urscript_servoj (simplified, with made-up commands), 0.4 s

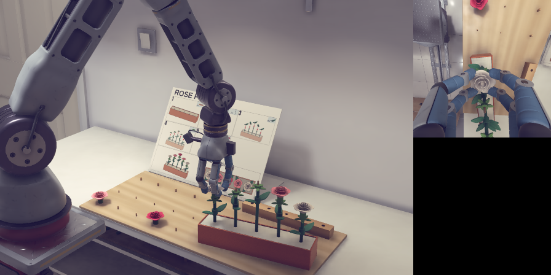R joints 29 29 123 1 28 -37, 629 -220 163, 0 1 -100, 99 12 0, 21, tips 19 -18 145, 18 20 145, -18 16 145, -18 -16 145. Torso joints 499. Base. Camera -416 -927 802, 76 53 -37, 57 -82 0
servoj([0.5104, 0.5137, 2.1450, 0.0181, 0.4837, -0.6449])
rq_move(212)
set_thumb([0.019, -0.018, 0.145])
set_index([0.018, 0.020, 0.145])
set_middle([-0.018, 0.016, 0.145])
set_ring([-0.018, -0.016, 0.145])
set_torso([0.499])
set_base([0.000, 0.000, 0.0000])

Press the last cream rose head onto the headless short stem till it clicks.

servoj([0.5104, 0.5280, 2.1395, 0.0177, 0.4830, -0.6446])
rq_move(242)
set_thumb([0.017, 0.003, 0.136])
set_index([0.022, -0.010, 0.130])
set_middle([-0.014, -0.008, 0.135])
set_ring([-0.014, 0.009, 0.134])
set_base([0.000, 0.000, -0.0003])
